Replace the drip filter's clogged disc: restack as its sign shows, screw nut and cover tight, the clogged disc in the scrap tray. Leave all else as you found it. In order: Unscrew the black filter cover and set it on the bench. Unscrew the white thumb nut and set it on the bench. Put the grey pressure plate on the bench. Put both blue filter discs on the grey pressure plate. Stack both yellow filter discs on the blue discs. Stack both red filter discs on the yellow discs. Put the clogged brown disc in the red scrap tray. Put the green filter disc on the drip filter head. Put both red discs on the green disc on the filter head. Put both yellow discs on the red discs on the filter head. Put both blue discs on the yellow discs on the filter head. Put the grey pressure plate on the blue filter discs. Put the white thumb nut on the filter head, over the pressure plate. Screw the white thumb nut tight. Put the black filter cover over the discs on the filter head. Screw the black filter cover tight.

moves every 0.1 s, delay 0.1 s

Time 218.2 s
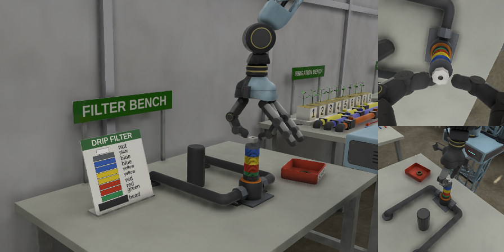C513 R548573514500600500591500458031t500472658i530625657m500526660r470625657e621413511

hold
R500500500
hold
R500499500t500502500m500498500
Rt500506500m500494500
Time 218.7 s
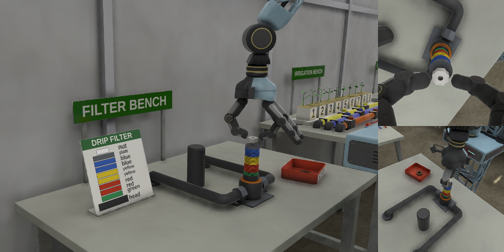C513 R548573515500600500593500463030t500472658i530625657m500526660r470625657e621413512

R501498499t500509500m500491500
Rt500504500m500495500
Rt500499500m500495500
Rt500501498i500499501m500496498r500499501
R500500500500505500500t500508495i500494505m500486492r500494505
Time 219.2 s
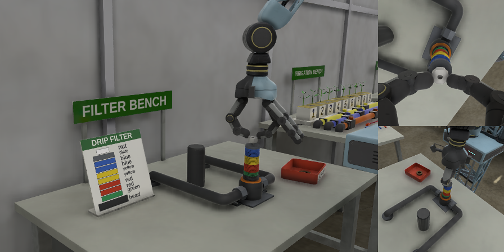C513 R549572514500600500593500463018t500476658i530625657m500518660r470625657e622413511

R499500500500517500500t500516491i500493506m500476485r500493506
R499500500500530500500t500518490i500492506m500473482r500492506
R500500500500539500500t500519490i500492506m500471482r500492506
R500500500500544500500i500492506m500472483r500492506
R500500500500546500500t500518490i500492505m500473483r500492505
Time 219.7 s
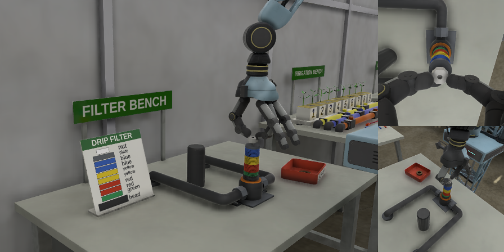C513 R548572514500600500551500414018t500477659i530612667m500518660r470612667e621413508

R500501500500546500500t500516490i500492505m500475484r500492505
R500501500500545500500t500514492i500492505m500478487r500492505
R500501500500545500500t500513493i500492505m500479488r500492505
R500501501500545501500i500492505m500480488r500492505
R500501501500546501500t500512493i500493503m500481489r500493503
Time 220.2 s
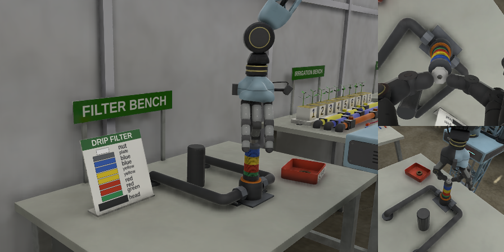C513 R548572514500600501469500405018t500477659i530600674m500518660r470600674e619412503

R500501501499546500500t500512494
R500501501499545500500t500511494i500497501m500482490r500497501e496499490
R500501501500545500500i500498501r500498501
R500501501500545500500
R500501501500546500500
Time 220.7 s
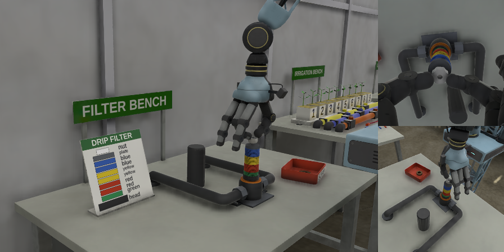C513 R548572515500600500412500453018t500477658i530595676m500518661r470595676e618412498

R501501501500546500500
R501501501500545501500
R501501501500545501500
R500501501500545500500
R500501501500546500500
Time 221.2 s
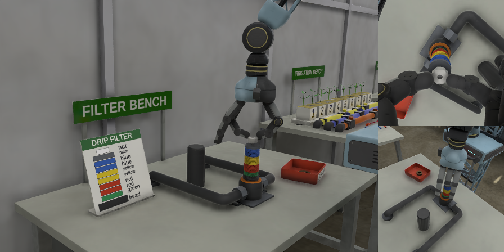C513 R548572515500600500410500544018t500477658i530595676m500518661r470595676e617412495

R501501501500546500500
R501501501500545500500
R500501501500545500500
R501501500500545501500
R501501500500545501500
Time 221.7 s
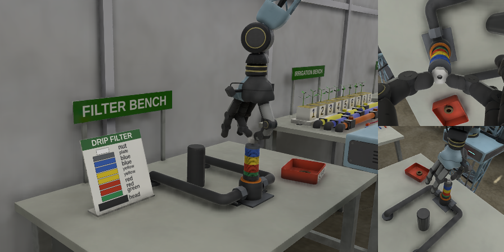C513 R548572515500600500466500594018t500477658i530595676m500518661r470595676e616412491

R500501500500545500500
R500501500500546500500
R500501500500546500500
R500501500500545500500
R500501500500545500500e495501488
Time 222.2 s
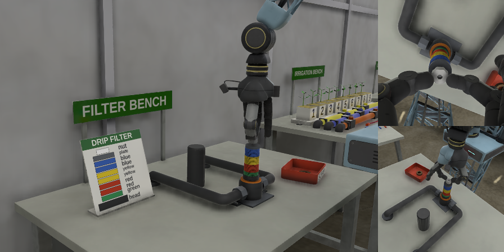C513 R548573515500600500555500583018t500477659i530595676m500518661r470595676e614412487

R500501500500545500500
R500501500500545500500
R500501500500546500500
R500501500500546500500
R500501500500545500500
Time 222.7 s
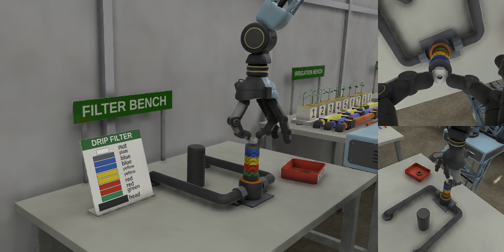C513 R549573515500600500599500513018t500477659i530595676m500518660r470595676e613413481

R499501500500543500500
R499501500500539500500
R500501500500529500500m500481489
R500501501500514500500
hold
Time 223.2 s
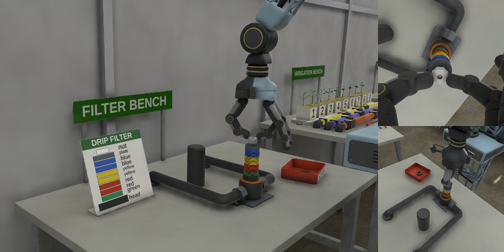C513 R548573514500600500593500463018t500477659i530595676m500518660r470595676e611414476

R500501501500500500500
hold
hold
R500501501500498500500t500506497m500489494e498501497
Rt500501500m500499500e497502495
Rt500499500m500501500
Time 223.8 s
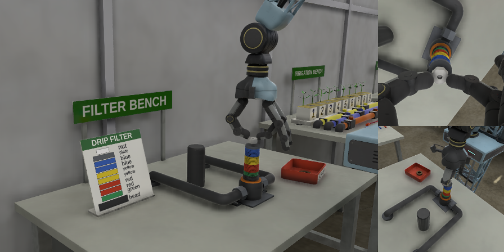C513 R548573514500600500593500463018t500477659i530595676m500518660r470595676e611414475

R500501501500500500500
Rt500498500m500502500
R500500500500498500500t500498500
R500500500500485500500t500495500i500504498m500506500r500504498
R500500500500471500500i500516492m500506500r500516492
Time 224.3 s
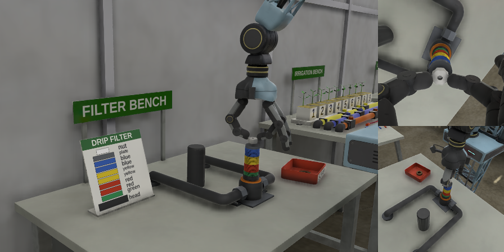C513 R548573515500600500596500471023t500474658i530595676m500521661r470595676e611414476

R500500500500461500500i500517491r500517491
R500500500500456500500t500499500i500516490r500516490
R499499501500454500500i500512491r500512491
R500499501500454500500i500511491r500512491
R500500500500454500500i500509493r500509493
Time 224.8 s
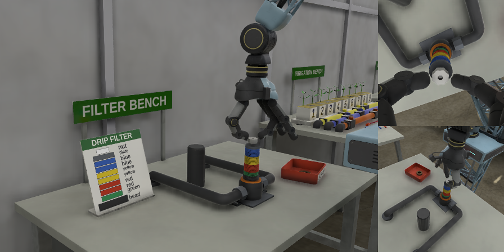C513 R548573515500600500587500549030t500472658i530619662m500525661r470619662e613413482

R500500500500454500500
R500500500500455500500r500502498
R500500501500455500500i500501499
R500500500500455500500r500502498
R499500500500455500500
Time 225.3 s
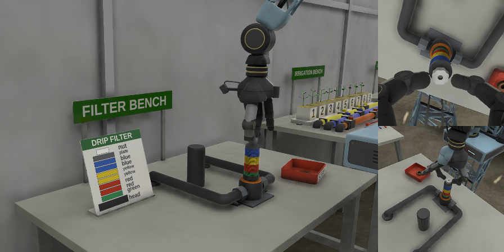C513 R548573515500600500512500599030t500472658i530624657m500525661r470622659e614413487

R500500500500455500500
R500500500500455500500
R500500500500455500500
R500499500500455500500r500503497
R500499500500454500500
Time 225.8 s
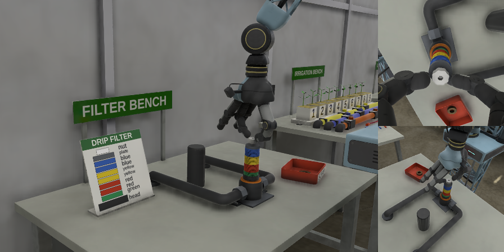C513 R548573515500600500433500575030t500472658i530625657m500525661r470622659e615412492

R501500500500454500500
R501501500500455500500
R500500500500455500500
R500500500500455500500
R500500500500455500500
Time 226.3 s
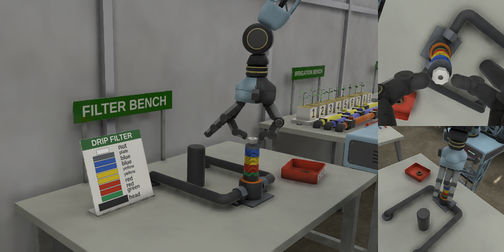C513 R548573515500600500400500499030t500472658i530625657m500525661r470622659e617412496

R501500500500455500500
R500500500500455500500
R500500500500455500500e501500504
R500500500501455499500
R501500499501454500500
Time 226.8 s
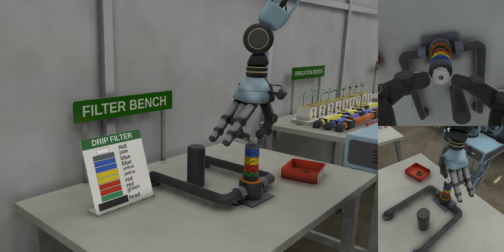C513 R548573514500600500435500424030t500472658i530625657m500525661r470622659e618412499

R501500500500454500500
R500500501500455500500
R499500500500455500500
R500500499500455500500
R501499500500455500500
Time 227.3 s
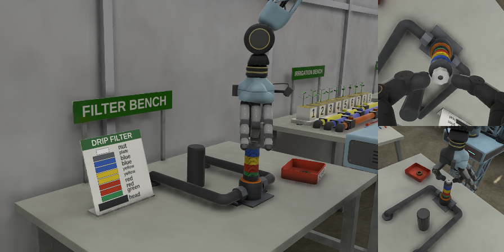C513 R548573514500600500515500401030t500472658i530625657m500525661r470622659e619412504

R500500500501455500500
R500500500501455500500
R500500500500455500500
R500500501500456500500
R500500501500461500500
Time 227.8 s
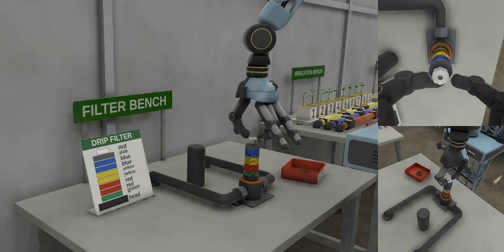C513 R548573515500600500579500438030t500472658i530625657m500525661r470622659e620413509

R500500500500470500500
R500500500500484500500
hold
hold
R501499499500500500500t500502499m500498499r500503497
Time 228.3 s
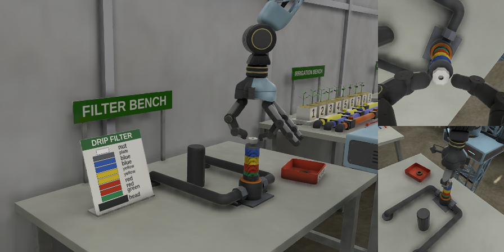C513 R548573515500600500593500463030t500472658i530625657m500525661r470622659e621413512

Rt500505499m500495499
R501500500t500505500m500495500
Rt500504500m500495500r500503497
Rt500503500m500495500
R500500500500502500500t500503500m500495500
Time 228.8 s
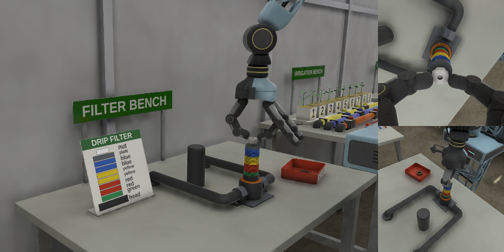C513 R548573514500600500593500463019t500476658i530625657m500519660r470621660e621413512

R500500499500514500500t500499500m500499500
R500500499500528500500t500506496i500496503m500489494r500502498
R500500499500539500500t500513492i500493506m500479487r500498501
R500500500500544500500t500518489i500493506m500473481r500495504
R500500500500545500500t500517490i500492506m500474483r500493505
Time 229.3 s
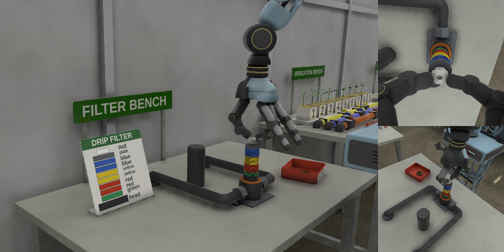C513 R548573514500600500554500416018t500477658i530618663m500518660r470614666e620413508

R500500500500545500500t500518490i500492506m500473483r500495504
R500500500499546500500t500517490i500492506m500474484r500497502
R501500500499546500500t500516491i500492505m500475485
R501500500500545500500i500492505m500476485r500500499
R501500500500545500500t500514492i500492505m500477487r500501499e497499488
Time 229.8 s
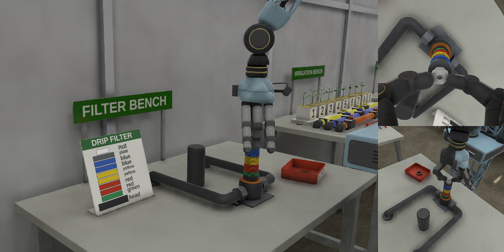C513 R548573514500600500472500404018t500477658i530606671m500518660r470605672e618412503

R501500500500545500500i500492505m500478487
R501500500500545500500t500513493i500494503m500479488
R501500500500546501500i500497501
R501501500500546501500i500498500m500480488
R501501500500545500500t500512493i500497501m500481489
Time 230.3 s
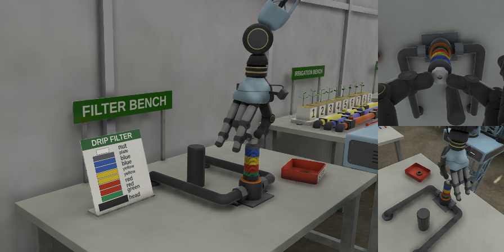C513 R548573515500600500413500450018t500477658i530598675m500518661r470603673e617412498

R501501500499545500500i500496502
R501501500500545500500
R501501500500545500500
R501501500500545500500t500512494
R501501500500546500500
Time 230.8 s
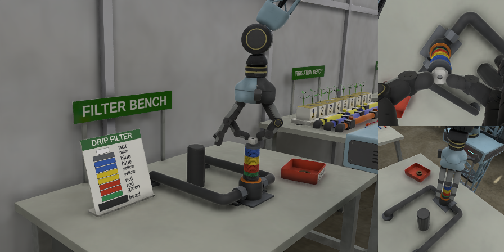C513 R548573515500600500405500532018t500477658i530595677m500518661r470603673e616412495

R501501500500546500500
R501501500500545500500
R501501500500545500500
R501501500500546500500
R501501500500546501500
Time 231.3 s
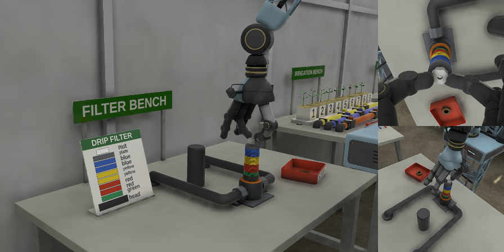C513 R548573515500600500462500593018t500477658i530595677m500518661r470603673e615412491

R501501500500545500500
R501501500500545500500e496501488
R501501500500545500500
R501501499500545500500
R501501500500546500500
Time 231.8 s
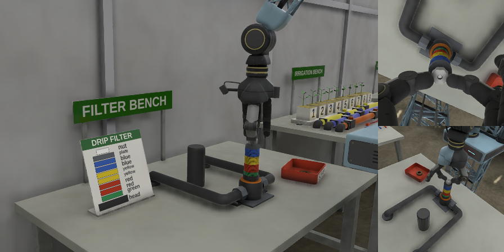C513 R548573515500600500544500590018t500477659i530595677m500518661r470603673e613413486

R501501499500546500500
R500501499500545500500
R500501499500545499500
R500501499500546499500
R500501499500547500500
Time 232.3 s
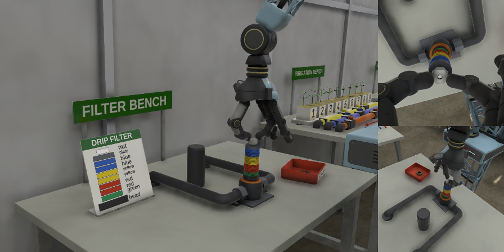C513 R549573515500600500599500516018t500477659i530595677m500518661r470603673e612413480

R500501500500545500500
R500501500500540500500
R500501500500531500500
R500501500500517500500
hold
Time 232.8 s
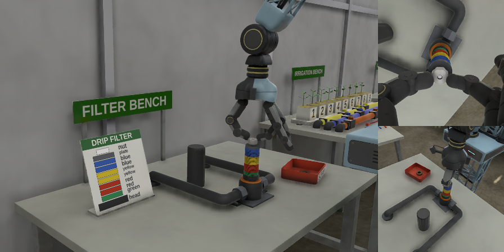C513 R548573514500600500593500462018t500477659i530595677m500518661r470603673e610414475

hold
Rt500510495m500484491e497502495
R501501500500500500500t500504498m500493497r500502499
Rt500499500m500500501r500501500
R500501500500499499500m500501500
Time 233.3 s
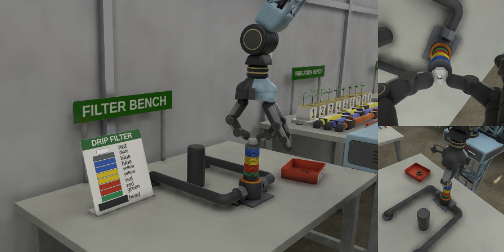C513 R548573514499600500592501461018t500477659i530595677m500518661r470603673e610415474

R500501500500498499500t500499500
R500500500500496500500t500499500m500502500r500499501
R501500501500485500500t500497500i500504498m500504500r500502499
R500500501500471500500t500494500i500510495m500508500r500507496
R499500500500461500500t500495500i500517491m500506500r500513491
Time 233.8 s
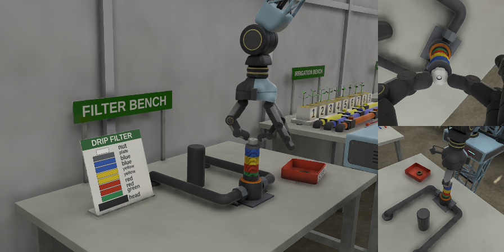C513 R549574515500600500599500483025t500474658i530598675m500522660r470605672e610414475

R500500500500455500500t500498500i500516490r500509493
R501500501500453500500i500515490r500512490
R500500501500454500500i500512490r500511491
R499499500500455500500t500501500i500510492
R500499500500455500500r500505496
